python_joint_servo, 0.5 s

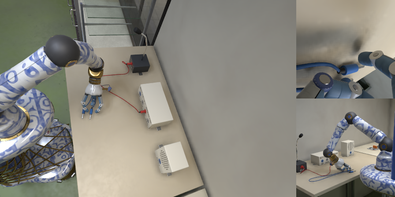R joints 1 52 22 106 -48 73 172, 404 -26 10, -33 -62 -71, -33 -63 70, 40, tips 0 28 100, 24 14 147, -25 14 147. Torso joints 517. Base. Camera 323 -380 903, 40 29 -87, 86 -44 25
arm.servo_j([0.016, 0.910, 0.389, 1.853, -0.846, 1.278, 3.005])
arm.gripper.move(0.040)
arm.move_thumb(0.000, 0.028, 0.100)
arm.move_index(0.024, 0.014, 0.147)
arm.move_middle(-0.025, 0.014, 0.147)
torso.move(0.517)
base.move(0.000, 0.000, 0.000)

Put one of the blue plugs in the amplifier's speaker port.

arm.servo_j([0.011, 0.916, 0.384, 1.850, -0.847, 1.271, 3.007])
arm.gripper.move(0.029)
arm.move_thumb(0.000, 0.029, 0.102)
arm.move_index(0.016, 0.009, 0.149)
arm.move_middle(-0.017, 0.009, 0.149)
